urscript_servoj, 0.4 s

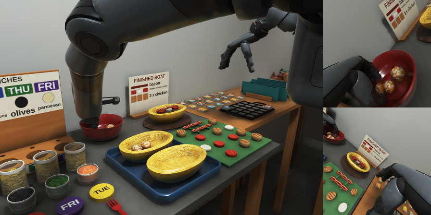R joints 3 146 -36 139 24 -7 109, 449 -347 255, 0 0 -100, 100 0 0, 96, tips 17 -13 122, 29 106 123, 6 107 125, -18 107 121. L joints 76 30 -119 51 32 1 85, 759 92 48, 15 -8 -98, -86 48 -17, 38, tips 17 -19 124, 26 -73 125, 6 -74 125, -13 -41 63. Torso joints 760. Base. Camera 16 506 392, 66 -68 -31, -72 -70 1
servoj([0.0463, 2.5462, -0.6287, 2.4244, 0.4173, -0.1162, 1.9011]) # right
rq_move(0) # right
set_thumb([0.017, -0.013, 0.122]) # right
set_index([0.029, 0.106, 0.123]) # right
set_middle([0.006, 0.107, 0.125]) # right
set_ring([-0.018, 0.107, 0.121]) # right
servoj([1.3221, 0.5266, -2.0795, 0.8850, 0.5629, 0.0259, 1.4785]) # left
rq_move(153) # left
set_thumb([0.017, -0.019, 0.124]) # left
set_index([0.026, -0.073, 0.125]) # left
set_middle([0.006, -0.074, 0.125]) # left
set_ring([-0.013, -0.041, 0.063]) # left
set_torso([0.760])
set_base([0.000, 0.000, 0.0000])

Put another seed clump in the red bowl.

servoj([1.3326, 0.5348, -2.0833, 0.9000, 0.5638, 0.0224, 1.4822]) # left
set_index([0.026, -0.074, 0.125]) # left
set_ring([-0.013, -0.040, 0.066]) # left
